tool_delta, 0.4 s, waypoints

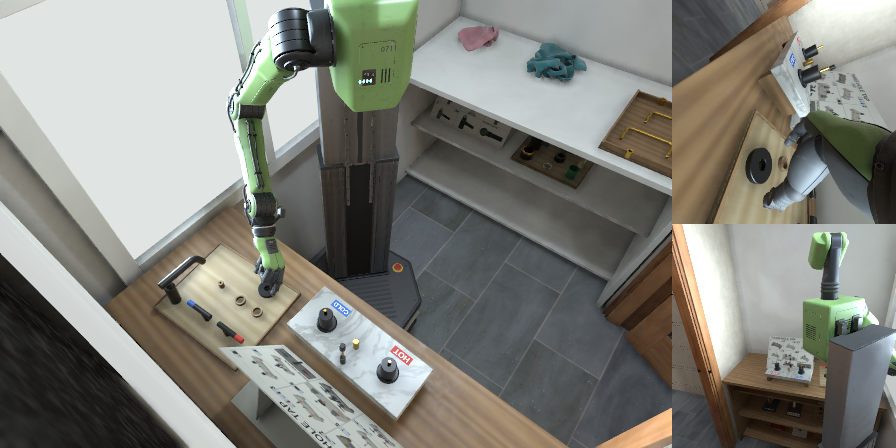R -240 1099 658, -40 86 -31, 60 -1 -80, 51, tips 15 1 125, 15 92 126, 6 43 74, -10 40 66. Camera 1160, -3 79 62, 100 3 0

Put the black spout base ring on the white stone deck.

R505500509500500500488t500510500i500491500m500500499r500500499
